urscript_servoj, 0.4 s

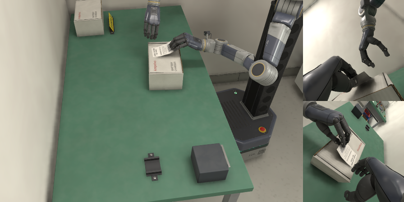R joints 32 81 -77 71 89 -71 -40, 586 -111 160, 9 -17 -98, 29 95 -14, 55, tips 15 12 124, 21 82 126, 4 82 126, -12 82 122, -27 84 109. L joints 38 47 -118 99 -66 -69 114, 522 3 140, 86 -25 -45, -46 3 -89, 0, tips 15 -43 124, 21 -54 126, 4 -55 124, -12 -53 121, -27 -52 109. Torso joints 566. Base. Camera 975 1133 1019, -20 -66 -72, -95 30 -1
servoj([0.5521, 1.4055, -1.3497, 1.2386, 1.5478, -1.2391, -0.7030]) # right
rq_move(109) # right
set_thumb([0.015, 0.012, 0.124]) # right
set_index([0.021, 0.082, 0.126]) # right
set_middle([0.004, 0.082, 0.126]) # right
set_ring([-0.012, 0.082, 0.122]) # right
set_little([-0.027, 0.084, 0.109]) # right
servoj([0.6681, 0.8137, -2.0627, 1.7255, -1.1441, -1.2107, 1.9890]) # left
rq_move(255) # left
set_thumb([0.015, -0.043, 0.124]) # left
set_index([0.021, -0.054, 0.126]) # left
set_middle([0.004, -0.055, 0.124]) # left
set_ring([-0.012, -0.053, 0.121]) # left
set_little([-0.027, -0.052, 0.109]) # left
set_torso([0.566])
set_base([0.000, 0.000, 0.0000])

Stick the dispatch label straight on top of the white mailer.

rq_move(108) # right
set_index([0.021, 0.081, 0.126]) # right
servoj([0.6768, 0.7982, -2.0941, 1.7039, -1.1808, -1.2269, 2.0194]) # left
set_thumb([0.016, -0.051, 0.121]) # left
set_index([0.021, -0.049, 0.124]) # left
set_middle([0.005, -0.052, 0.123]) # left
set_little([-0.028, -0.053, 0.109]) # left
set_base([0.000, 0.000, -0.0003])
